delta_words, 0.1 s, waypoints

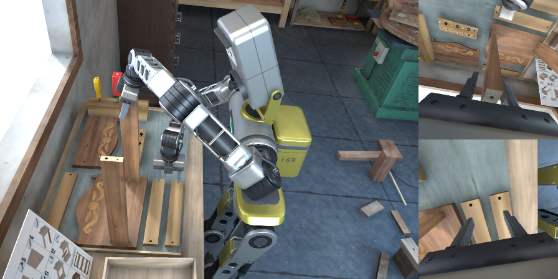R -40 1094 970, 0 100 0, 100 0 -1, 65. L -200 792 991, -27 96 0, 0 0 -100, 44. Base. Camera 1166, 7 67 74, 99 -11 0

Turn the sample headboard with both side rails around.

R right 1 L right 1 down 1 close 44 B501500500
